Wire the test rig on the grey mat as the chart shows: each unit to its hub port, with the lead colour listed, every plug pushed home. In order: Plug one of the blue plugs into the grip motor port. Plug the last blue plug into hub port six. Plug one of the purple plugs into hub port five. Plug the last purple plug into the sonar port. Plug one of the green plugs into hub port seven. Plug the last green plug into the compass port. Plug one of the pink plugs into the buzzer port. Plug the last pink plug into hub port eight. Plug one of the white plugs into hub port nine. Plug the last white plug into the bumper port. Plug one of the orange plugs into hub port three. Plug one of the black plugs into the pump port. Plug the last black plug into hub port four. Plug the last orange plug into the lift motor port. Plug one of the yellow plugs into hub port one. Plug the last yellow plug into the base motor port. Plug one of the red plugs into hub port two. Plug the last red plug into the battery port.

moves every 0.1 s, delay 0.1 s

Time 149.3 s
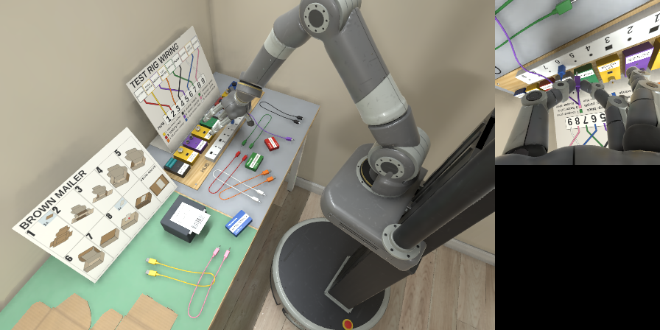C555 R482719464466588532422492438005t500485675i530594677m500513677r470595676e545576403

R502501503499482500500
R502502503499482500500e537508539
R502502503499482501500
R500502502499478501500
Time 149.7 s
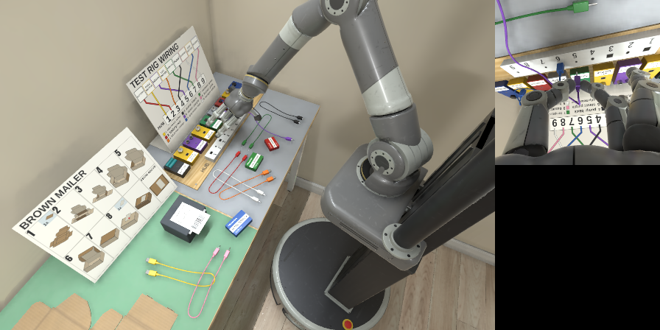C555 R482720464458588520444492418005t500485675i530594677m500513677r470595676e563579422

R502501504499478501500
R502501504499479501500
R501501502499483500500e533523528
R500501502500491500500
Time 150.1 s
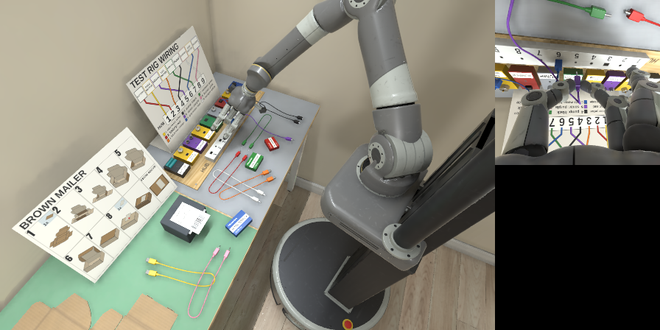C555 R483720465454588506471491405005t500485675i530594677m500513677r470595676e580588438

hold
hold
hold
hold
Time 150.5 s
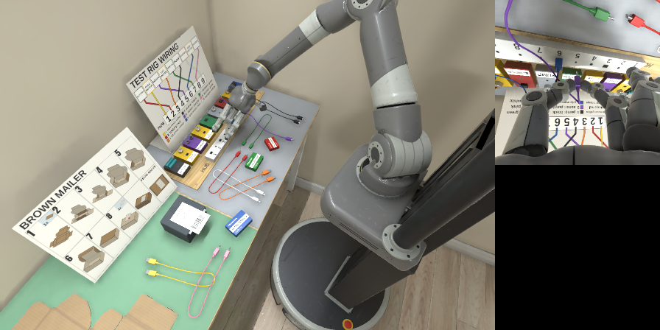C555 R483720465453588505473492404005t500485675i530594677m500513677r470595676e581589439

hold
R500502501500486500500
R501503503500472500500
R502504506499468501500
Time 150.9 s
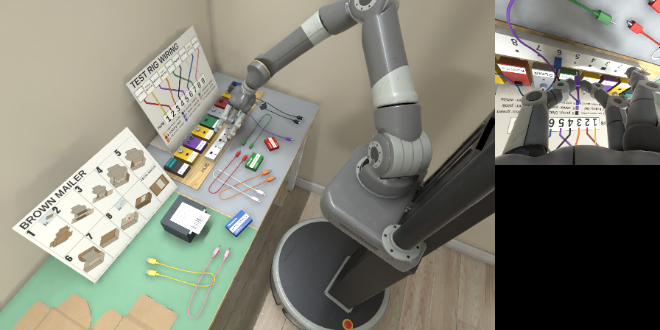C555 R483721466454589496494492401005t500485675i530594677m500513677r470595676e588598446

R499505504499467501500
R497507502500466500500
R498508502500467500500
R499506502499474500500
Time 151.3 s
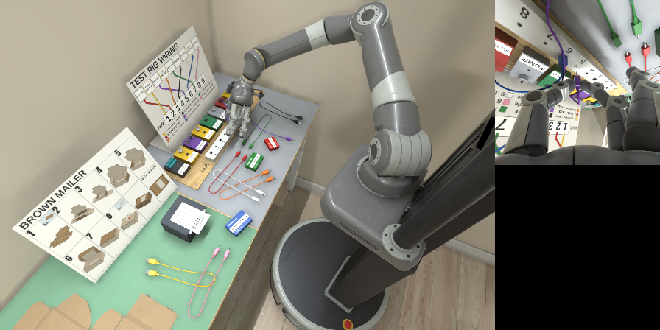C555 R483724467462588473543492410005t500485675i530594677m500513677r470595676e592617455

R499503500499487500500
R499501499500496500500
hold
hold
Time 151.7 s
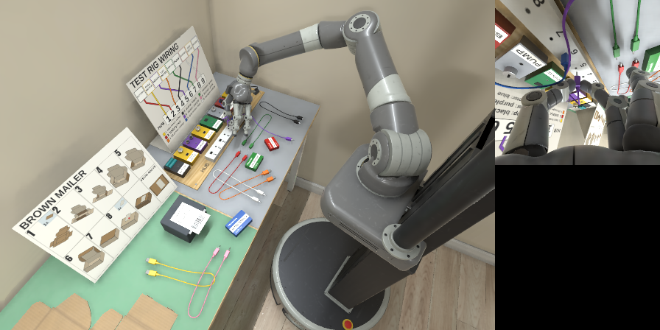C555 R483725467465588468554491417005t500485675i530594677m500513677r470595676e589621455

R499504500501501501500
R499508500501502501500
R499509500
R500507499
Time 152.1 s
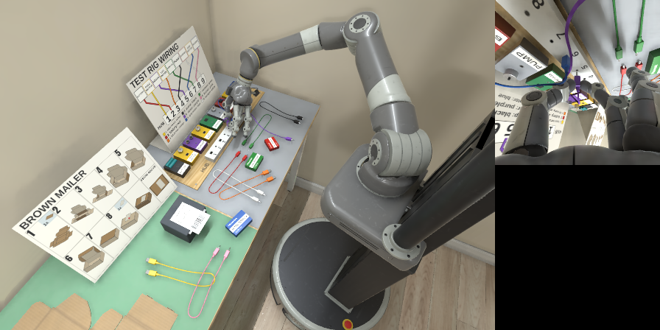C555 R482727467464588469553492415005t500485675i530594677m500513677r470595676e589622456

R500507499
R501506500
R500504500
hold
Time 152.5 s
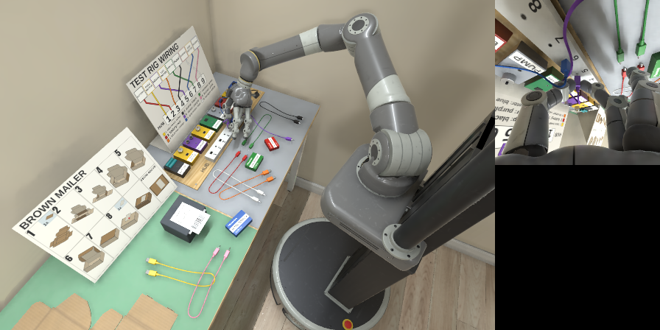C555 R482729467464588469553492415005t500485675i530594677m500514677r470595676e589623456

hold
hold
R500505500
R500508500
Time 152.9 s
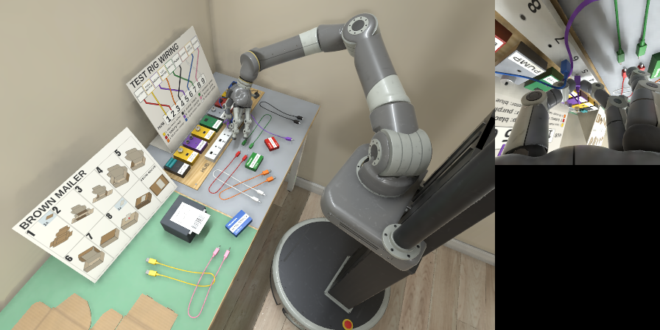C555 R482730466464588469553492415005t500485675i530594677m500514677r470595676e589624456

R500510500
R500511500
R499509500
hold
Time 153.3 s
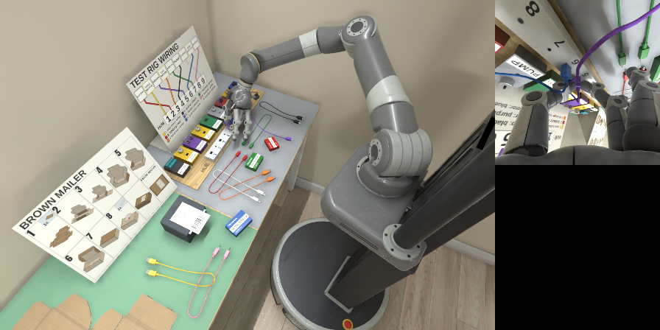C555 R482731467464588469553493415005t500486675i530594677m500514677r470595676e589625456

hold
R500503500
R500500500t500521490i500500499m500467482
Rt500515493i500508496m500475488r500508497
Rt500503498i500519490m500492496r500520489
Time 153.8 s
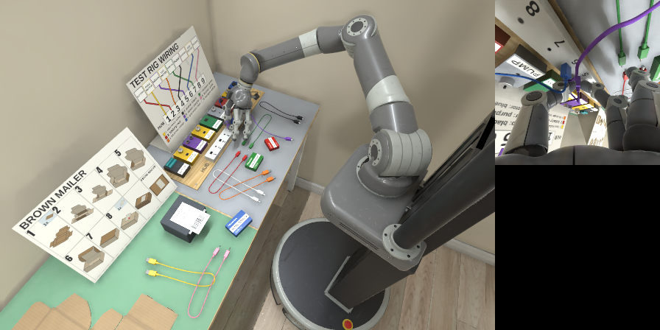C555 R482731467464588469553492415005t500485675i530594676m500514677r470595676e589624456

Rt500494501i500520488m500504501r500526483
Rt500493501i500516489m500506501r500521485
Rt500493501i500513490m500506501
Rt500494501i500510492
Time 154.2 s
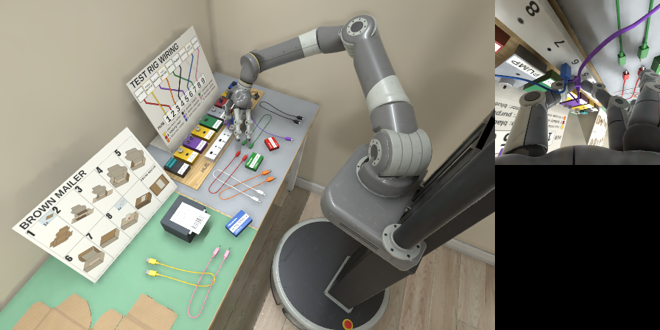C555 R482731466464588469553492415014t500481675i530617664m500518678r470623659e589624456

Rm500501500
hold
Rm500499500
hold
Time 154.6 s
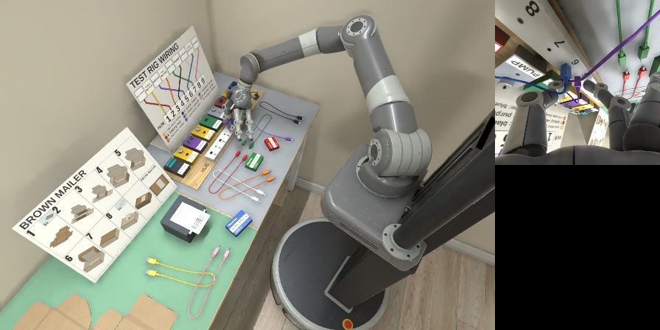C555 R482731467464588469553492415021t500477676i530624657m500520678r470625657e589624456

hold
R500489500501500499500
R501476499502500498500t500500501
R503464496506501493500t500501500
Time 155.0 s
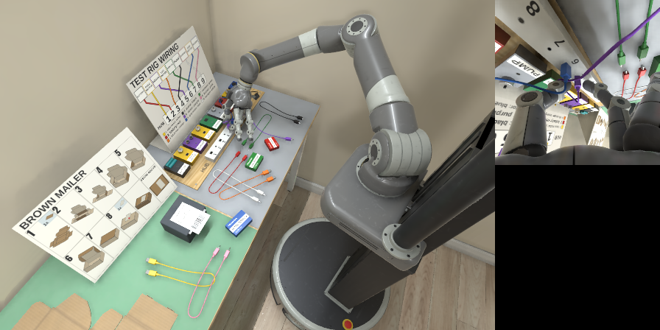C555 R482728467465589470553493415020t500476676i530624657m500520678r470625657e589620455

R507459495509502488500
R520463492510507486500t500502499
R535474490509512486500
R548487491506516489500
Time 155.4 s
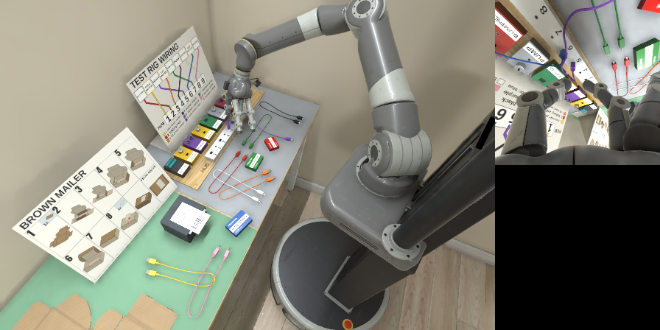C555 R489713464478596485545496411019t500477676i530624657m500520678r470625657e586595444

R553499492504518492500
R555504491502519494500
R555504491502519494500
R555505491501519493500
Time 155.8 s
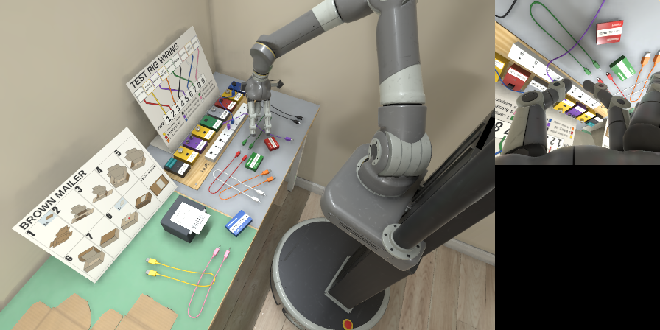C555 R513712461486599496517498402019t500478676i530624657m500520678r470625657e595580433

R554505491501519493500
R553507492500518493500
R549510493500517493500
R537521495500513495500e501500500
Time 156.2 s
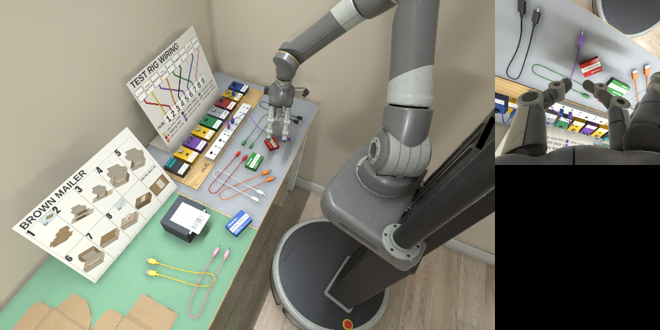C555 R537715457495600500488500401019t500478676i530624657m500520678r470625657e599572425

R522531497500508497500e496511512
R510532499
R503527499
R500515499500500499500
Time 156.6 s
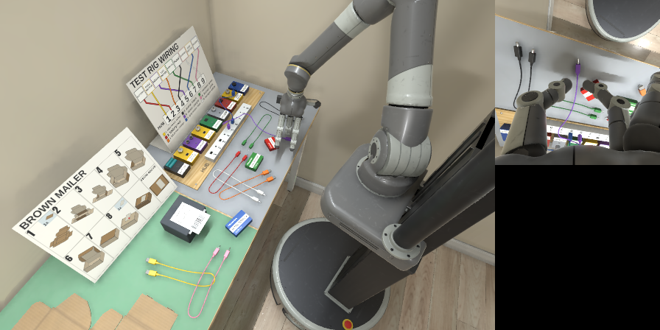C555 R546727457499600500478500402019t500478676i530624657m500520678r470625657e596578431

hold
hold
hold
hold
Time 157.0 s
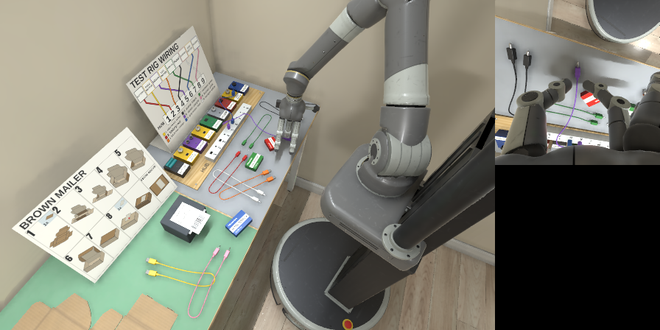C555 R546729456500600500478500402019t500478676i530624657m500520678r470625657e595578431

R499510500
R499519500500499500500
R499520500
R500516500
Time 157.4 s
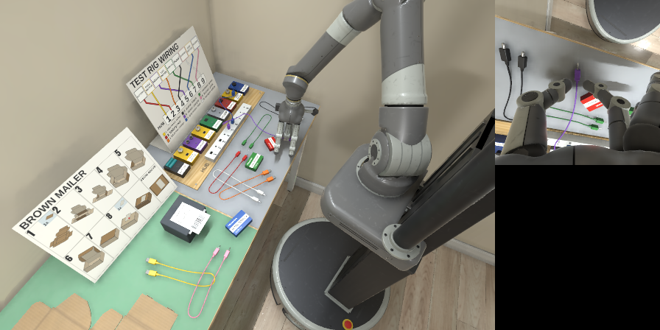C555 R545736456500600500479500402019t500478676i530624657m500520678r470625657e592582435

R501513500
R500510500
R500505500
hold
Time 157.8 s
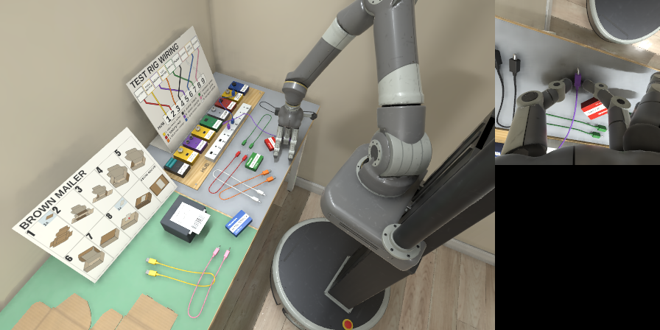C555 R546740456500600500479500402018t500478676i530624657m500520678r470625657e590585437

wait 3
Rt500504500m500495500
hold
Rt500504500m500495500
Rt500504500m500494500
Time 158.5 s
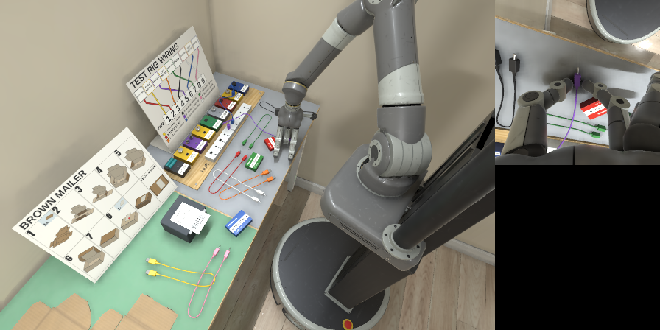C555 R545740456500600500479500402013t500481676i530624657m500518678r470625657e590585437

Rt500504500m500494500
Rt500504500
Rt500501500m500496499
Rt500503498i500496504m500492496r500497502
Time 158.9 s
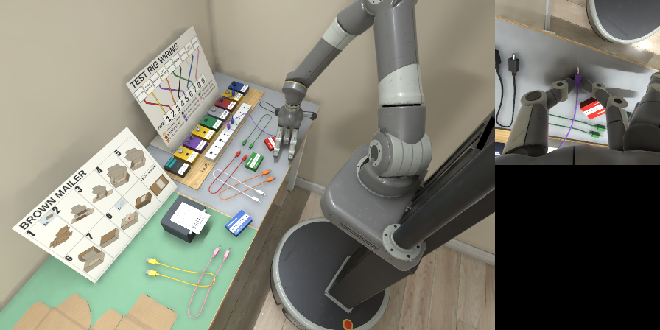C555 R545740456500600500479500402009t500484676i530624657m500516679r470625657e590585437

Ri500493506m500491496r500493506
R500494500t500505498i500493506m500491496r500493506
R499484500500499500500i500492506m500491497r500492506
R498471502500498500500i500492506r500492506
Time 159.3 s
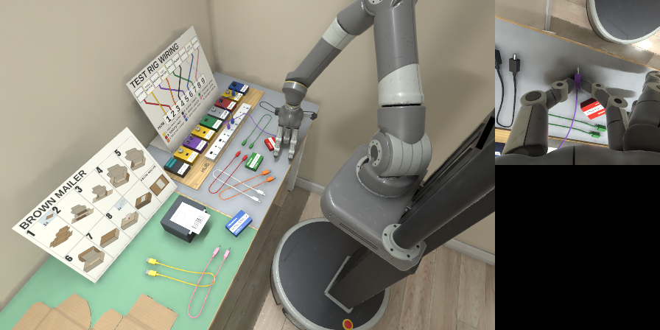C555 R545738456500600500479500402008t500484675i530618663m500514678r470618663e591582435

R497459504499497499500i500492506m500492498r500492506
R496451506499495499500i500492505r500492505
R494447507500494500500
R493446508500494500500
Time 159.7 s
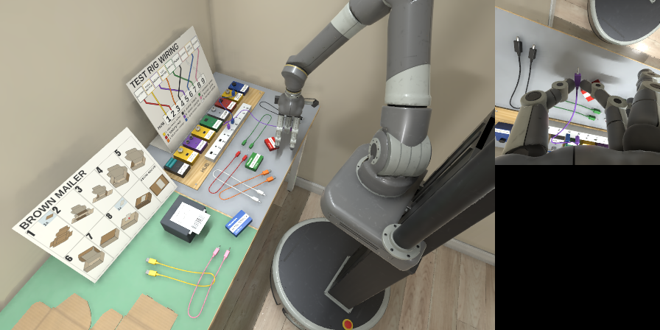C555 R544719458500600500485500401007t500484676i530608670m500514678r470608670e599572425

R491446511499493500500i500496502r500496502
R484453519499491500500i500495502r500495503
R475464530499489500500
R467481539499487500500i500497502r500497502
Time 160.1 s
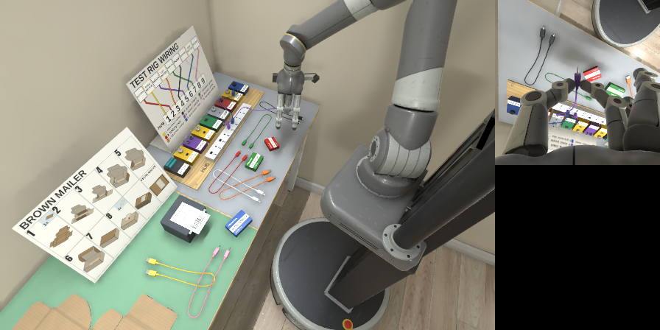C555 R538697465500600501497501400007t500484676i530602673m500514678r470603673e601568420

R463497545499486500500
R462509546500486500500
R462514545501486500500e474540536
R465519541501488500500e473541532
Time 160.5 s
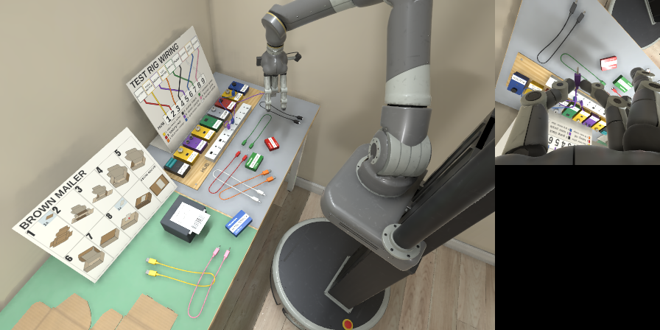C555 R522696484500600499519499402007t500484676i530600674m500514678r470601674e591583436

R470526536501490500500e473540527
R476533529501493500500
R484538520502496501500
R490541512502498501500
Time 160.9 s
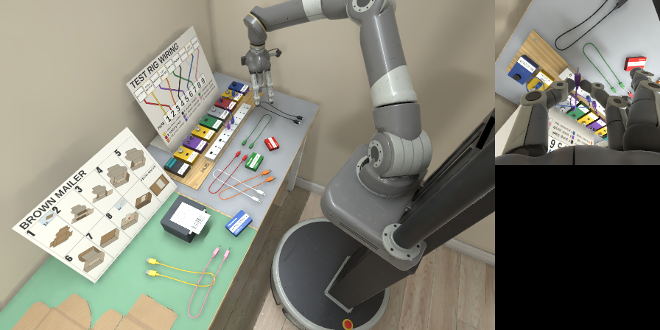C555 R509709498501600498532498405007t500484676i530600674m500514678r470600674e580600446

R494541508
R495538505
R497533504
R498522502
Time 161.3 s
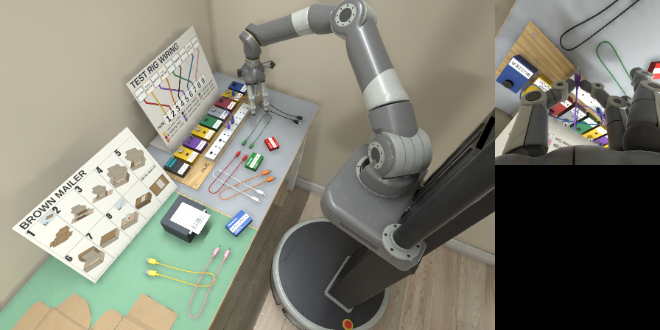C555 R507726501501600499533499405007t500484676i530600674m500514678r470600674e576611450

R500510501
hold
hold
hold
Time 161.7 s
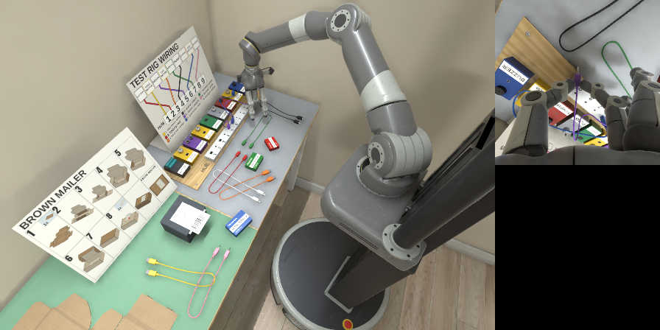C555 R506730502500600500533500405007t500484676i530600674m500514678r470600674e575613450

R500506500
R501512500501499499500
R501511500502499494500
R500505499504500487500
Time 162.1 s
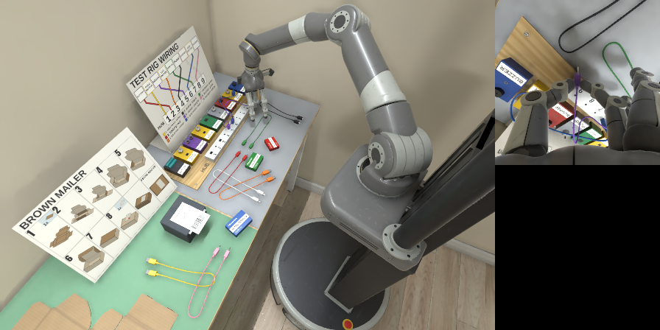C555 R507733502502600501533500406007t500484675i530600674m500514678r470600674e572614450

R499503499506500483500
R499502500506500482500
R500502500506500482500
R500503500507500482500
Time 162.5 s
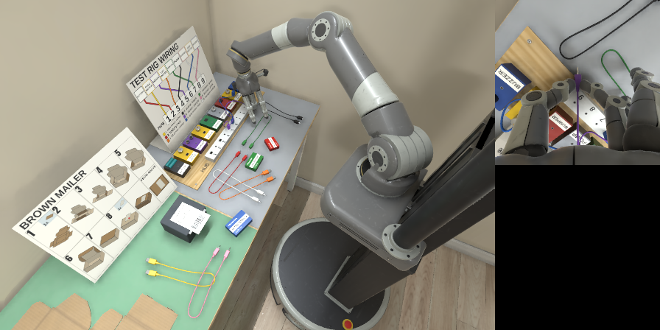C555 R508734502526596509533499406004t500485675i530600674m500512678r470600674e556618444

R499504499507500482500
R498504499506500482500
R498505499506500482500
R497506499506500484500
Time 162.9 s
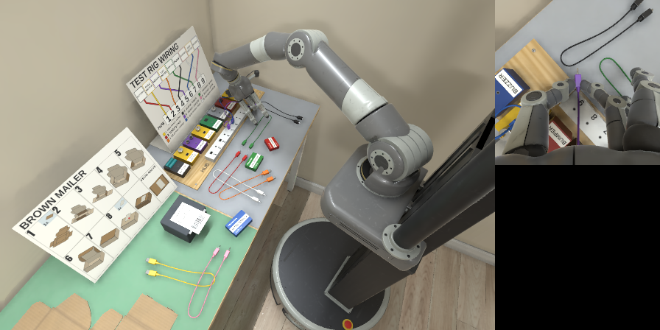C555 R508736502550585517533499406005t500485675i530600674m500513678r470600674e539629437

R497505499504500490500
R497503499502500495500
hold
R499500499501500499500
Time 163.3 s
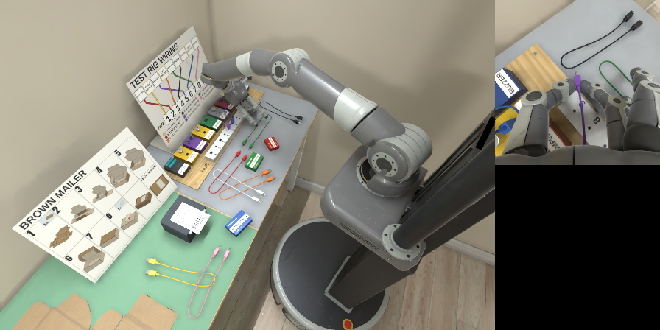C555 R508737502560577521533499406006t500485675i530600674m500514679r470601674e534637433

R501494500501500501500
R504487501500500504500e513478508
R505480502498500508500
R504478502496500511500
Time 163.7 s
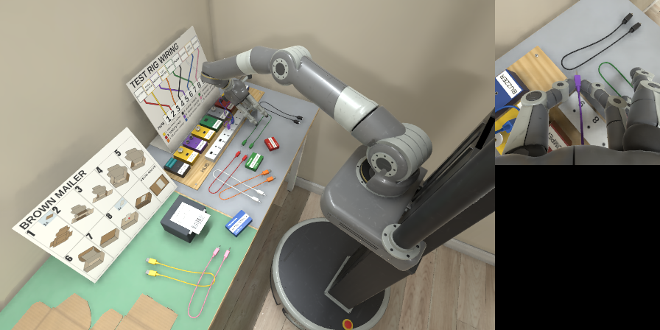C555 R508734502557580520533500406007t500484675i530600674m500515679r470601674e539628436

R502484500
R501495500499500502500
R499501500
hold
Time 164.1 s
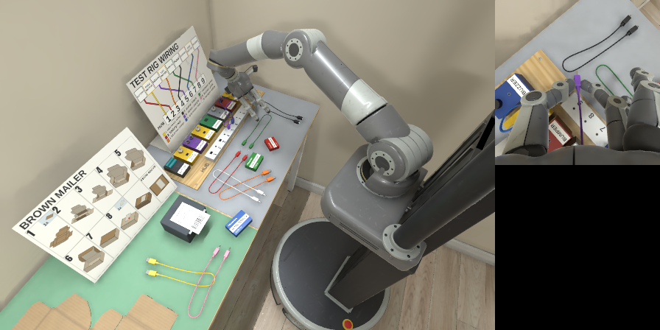C555 R509729503550585518534500406007t500484675i530600674m500515679r470601674e543622438

hold
R503488493497500507500t500507498i500502499m500487495r500501499
R506475485495501514500t500514494i500503498m500477489r500503498
R509465477494502519500t500522490i500501499m500466481r500501499
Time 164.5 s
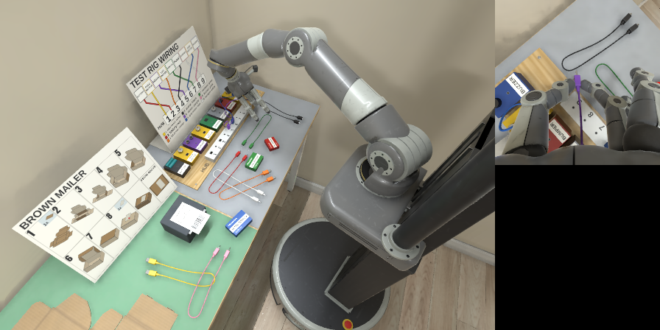C555 R509725501544588516533500406007t500484676i530601674m500514679r470601674e551612439

R506465469492503522500t500523489i500498501m500464480r500498501
R495473461492506521500i500495502r500495502
R486485454492510519500i500495502m500464480r500495502e540473499
R479494450493513517500i500496502r500496502e531482499
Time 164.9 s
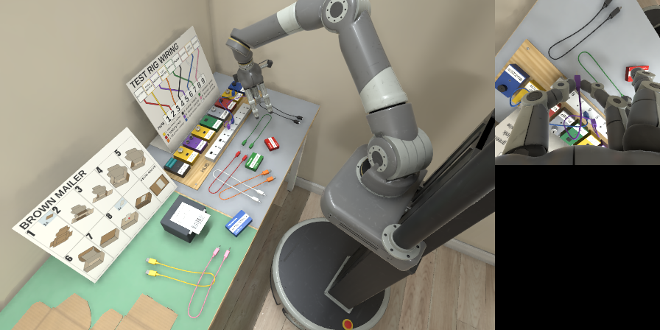C555 R509713485516599504526500404005t500485675i530598674m500514678r470599674e572593439

R477498450494514516500i500498501r500497501
R477500449494513515500
R476499449495513515500
R476500449496513516500
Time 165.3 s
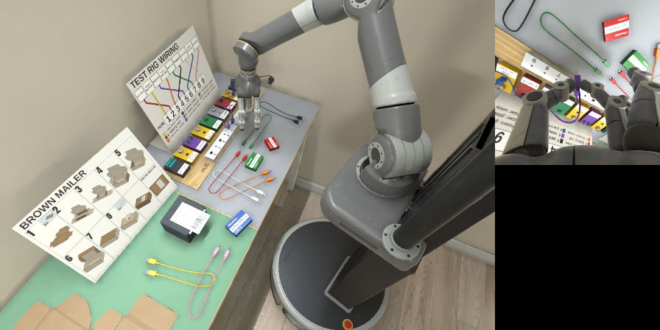C555 R499712463493600496507496400005t500485675i530596676m500514678r470595676e580586436

R476500448497513516500
R475500449498513516500
R471500454499512516500
R463500469500512514500
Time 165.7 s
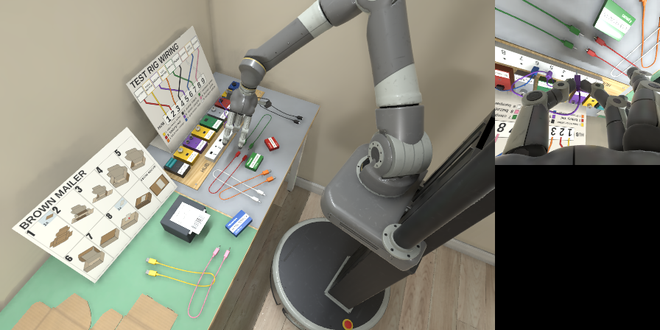C555 R487712441469595497488493401005t500485675i530596676m500514678r470595676e579579429

R455501487500511512500
R451501503500509509500
R452501514500507507500
R454501518501506506500
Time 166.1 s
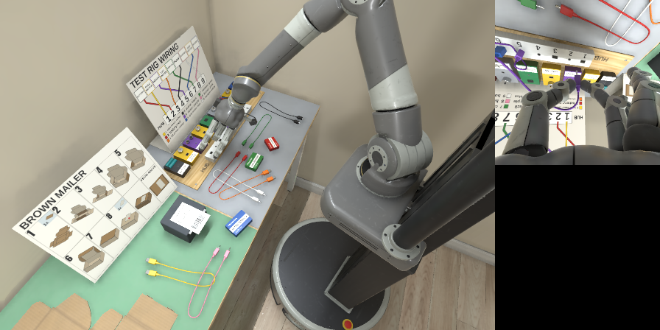C555 R467712437455589503474490404005t500485675i530596676m500514678r470595676e565580425

R456503517501506505500
R466512512501505504500
R478522508501503503500
R489525505
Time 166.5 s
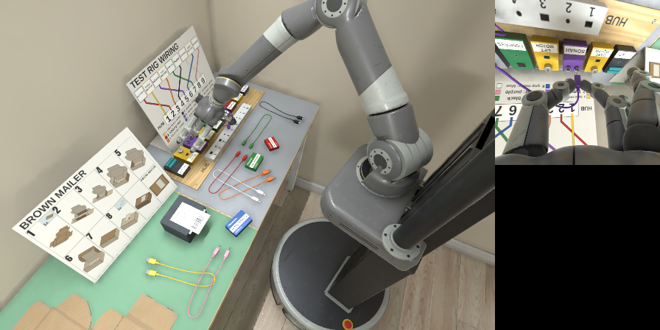C555 R451716443450586507467488406005t500485675i530596676m500514678r470595676e553588425

R496523503
R499514501
R500504500
hold
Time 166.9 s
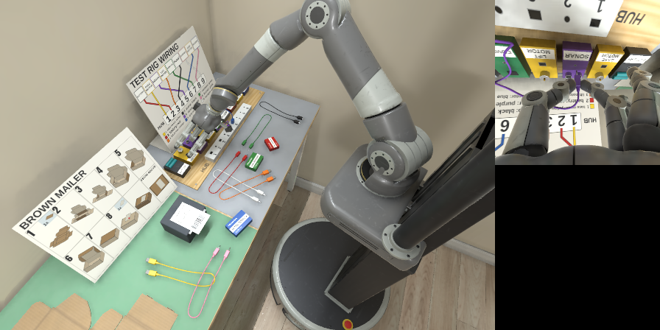C555 R448724444449586507467488406005t500485675i530596676m500514678r470595676e549592425

hold
hold
hold
R500500500
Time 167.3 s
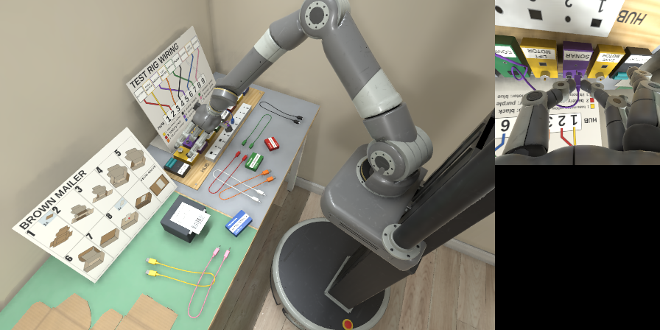C555 R449724444449586508467488406005t500485675i530596676m500514678r470595676e549592425

R500503500501500500500
R500507500502500498500
R500510499
R500509500501501499500
